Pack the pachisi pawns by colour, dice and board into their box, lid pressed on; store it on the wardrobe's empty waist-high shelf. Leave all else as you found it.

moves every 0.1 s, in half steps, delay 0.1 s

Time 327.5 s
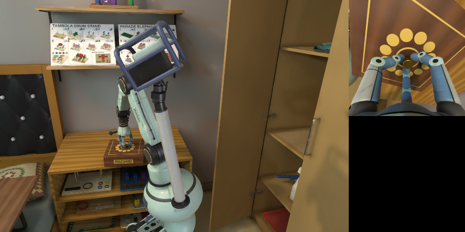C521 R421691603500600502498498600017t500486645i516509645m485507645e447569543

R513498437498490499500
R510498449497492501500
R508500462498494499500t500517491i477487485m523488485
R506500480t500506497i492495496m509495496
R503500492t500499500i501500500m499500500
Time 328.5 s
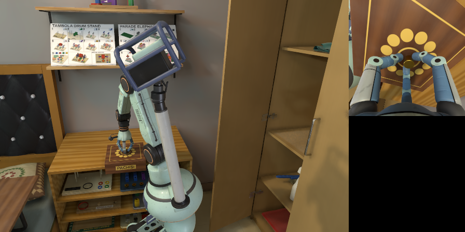C521 R425691587500600501489499599025t500481645i519511646m481510646e452565533

R500498500t500493500i507503500m494503500
R500480500t500480501i520511500m481511500
R500462500t500470502i528516501m473516501
R500456500t500462502i532519501m468520501
R499462502t500459500i533519500m467520500
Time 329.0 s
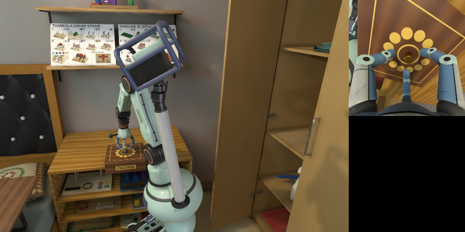C521 R425685587500600501489499599072t500458647i539523647m462521647e454564530

R499478502t500470500i523513500m473517499
Rt500481499i517510499m482511499
hold
Rt500495500
Rt500497499
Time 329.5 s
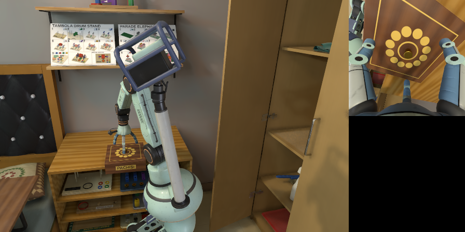C521 R425681587500600501489499599142t500420647i571541647m429541647e456564528

Rt500499500
hold
B496503496
B488508488
B479514480
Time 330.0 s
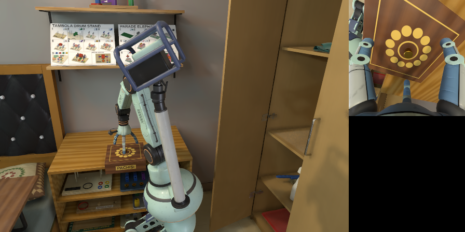C521 R426682587501600501490499600142t500418647i571541647m429541647e457564527

R505498496501500503500 B471519472
B464524465
B457529459
B452533454
B448536450
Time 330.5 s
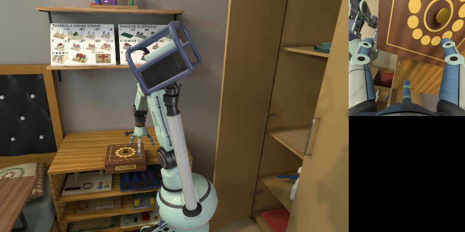C521 R455682583500600501503499600142t500418647i571541647m429541647e476564520

B446538448
B445538447
B445538447
B447537448
B449536449
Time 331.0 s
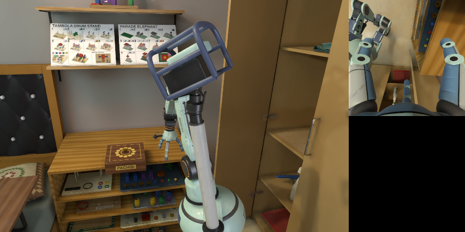C521 R500681568500600501522499597142t500418647i571541647m429541647e508564503

B452534453
B457530459
B463525465
B471519472
B479514479
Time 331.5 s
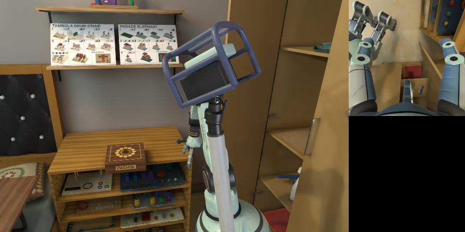C521 R533681550500600502538499593142t500418647i571541647m429541647e532564484

B487508487
hold
hold
hold
hold
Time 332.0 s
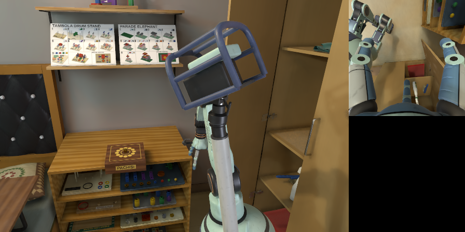C521 R539681546500600501540499591142t500418647i571541647m429541647e537564478

hold
hold
hold
R479504503508502503500
R455508506516504508500
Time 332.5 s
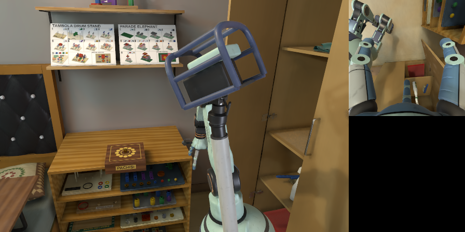C521 R539681546500600502541498591142t500418647i571541647m429541647e537564479

R434512509524504511500
R421514510530506513500
R414516510533506515500
R414518508533506515500
R414518508533506515500
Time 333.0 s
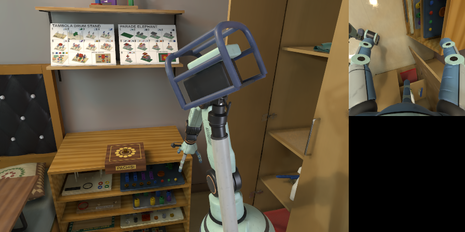C521 R519685550491596527546480586142t500418647i571541647m429541647e536563474

R414518508534506518500
R417516505534506518500
R417516503535506516500
R415514499535506516500
R417514498533504515500
